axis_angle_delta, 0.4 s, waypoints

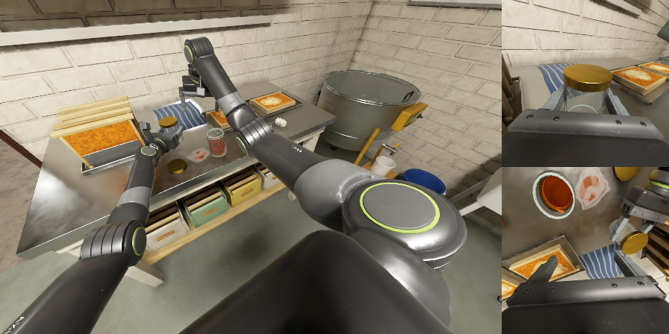R 750 -219 161, 34 5 -94, 26 95 15, 110. L 827 -95 64, 81 -58 -11, -58 -81 0, 71. Camera 126 -45 478, 58 -38 -73, -54 -84 0

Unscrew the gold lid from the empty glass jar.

right position: -0.1 0.2 0.0
left position: -5.0 -1.0 0.4; rotation: 0.08 0.09 -0.99 10.1; gripper: 6.1
